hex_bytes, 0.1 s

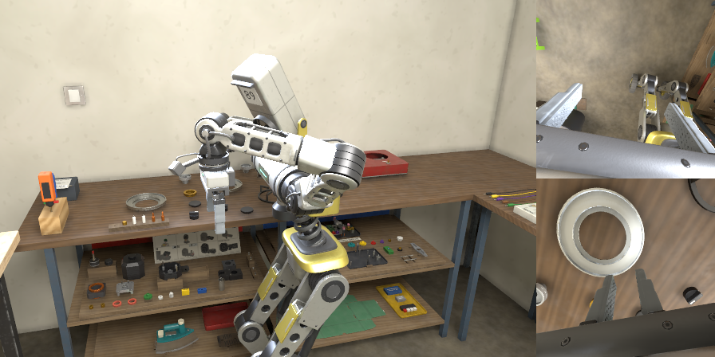R -200 659 1907, 0 100 0, 77 0 -63, 27. L -119 446 929, 0 100 0, -27 0 96, 110. Base. Camera 789, 0 35 94, 100 -1 0

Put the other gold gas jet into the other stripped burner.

6D77C98167F87FB720C03800800800800800800000800800800
